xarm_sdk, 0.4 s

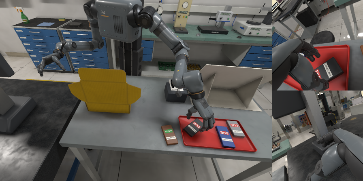R 535 -169 154, 47 76 -46, 88 -43 19, 96, tips 17 -13 122, 29 104 124, 6 107 125, -18 107 122. L 409 679 62, 1 -1 -100, -44 -90 0, 63, tips 17 -7 124, 27 -86 125, 6 -87 124, -16 -86 121. Base. Camera 871 579 584, -67 -34 -66, -48 88 3
right.set_servo_cartesian([534.7, -169.0, 154.3, 157.5, -60.3, 83.9])
right.set_gripper_position(850)
right.move_thumb(17.0, -13.0, 121.8)
right.move_index(28.9, 104.5, 124.0)
right.move_middle(5.6, 106.9, 124.6)
right.move_ring(-17.9, 106.5, 121.5)
left.set_servo_cartesian([409.0, 678.5, 62.4, 179.8, -0.7, -26.3])
left.set_gripper_position(558)
left.move_thumb(16.6, -6.9, 123.8)
left.move_index(27.1, -86.1, 124.7)
left.move_middle(5.6, -86.7, 124.5)
left.move_ring(-16.1, -86.4, 121.1)
base.move(0.0, 0.0, 0.0)

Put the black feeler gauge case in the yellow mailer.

right.set_servo_cartesian([538.2, -198.4, 159.1, 175.7, -66.6, 54.5])
right.move_thumb(17.1, -13.0, 122.1)
right.move_index(28.6, 106.5, 123.9)
right.move_ring(-18.0, 106.7, 121.5)
left.set_servo_cartesian([408.1, 678.7, 49.2, 180.0, -0.6, -26.4])
left.set_gripper_position(560)
left.move_thumb(16.7, -7.0, 123.8)
left.move_ring(-16.0, -86.3, 121.1)
